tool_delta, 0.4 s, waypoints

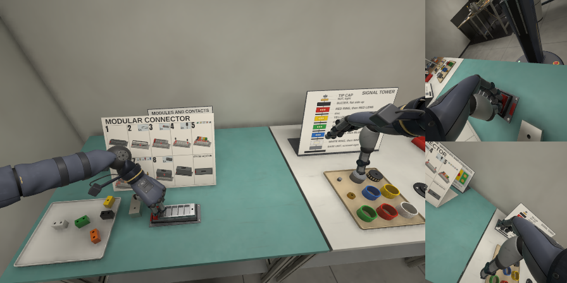R 326 318 310, 0 100 0, -10 0 99, 96, tips 15 -12 123, 21 106 124, 4 106 125, -13 107 122, -28 104 102. L -202 598 297, 0 100 0, -85 0 52, 4, tips 15 -38 123, 24 -56 124, 6 -58 125, -10 -43 56, -22 -42 51. Base. Head -6 43. Camera 655, 0 68 73, 100 0 0

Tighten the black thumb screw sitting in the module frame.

R499501500 L499499500500500594496t498486495i498507497m500508497r500500500l501501500 B500500500
